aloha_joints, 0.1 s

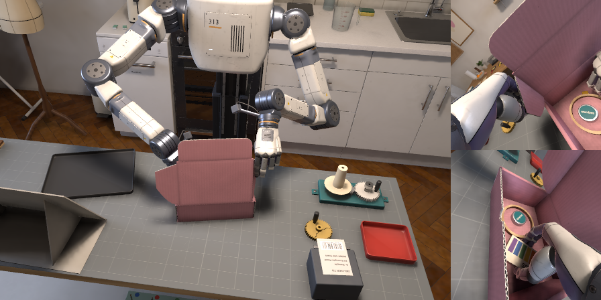R joints 67 32 -96 88 81 -35 -18, 529 -34 877, 0 0 -100, 33 94 0, 49, tips 14 14 124, 24 78 125, 6 78 125, -10 43 56, -22 42 51. L joints 20 26 -31 125 3 -88 41, 523 156 1010, 21 1 -98, -98 -4 -21, 0, tips 15 -41 124, 23 -50 125, 6 -50 125, -10 -41 61, -22 -41 55. Torso joints 802. Base. Camera 1390 142 1802, -77 -8 -63, -13 99 2
[0.346, 0.460, -0.549, 2.179, 0.051, -1.528, 0.724, 0.00, 0.015, -0.041, 0.124, 0.023, -0.050, 0.125, 0.006, -0.050, 0.125, -0.010, -0.041, 0.061, -0.022, -0.041, 0.055, 1.161, 0.559, -1.681, 1.527, 1.413, -0.610, -0.306, 0.51, 0.014, 0.014, 0.124, 0.024, 0.078, 0.125, 0.006, 0.078, 0.125, -0.010, 0.043, 0.056, -0.022, 0.042, 0.051, 0.802, 0.000, 0.000, 0.000]

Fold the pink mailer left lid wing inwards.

[0.277, 0.409, -0.649, 2.168, -0.234, -1.393, 0.822, 0.00, 0.017, -0.055, 0.118, 0.022, -0.042, 0.122, 0.006, -0.043, 0.121, -0.010, -0.041, 0.061, -0.021, -0.041, 0.054, 1.140, 0.556, -1.684, 1.501, 1.429, -0.593, -0.342, 0.35, 0.015, 0.037, 0.120, 0.023, 0.068, 0.124, 0.006, 0.067, 0.123, -0.010, 0.042, 0.056, -0.022, 0.042, 0.050, 0.801, 0.000, 0.000, 0.000]
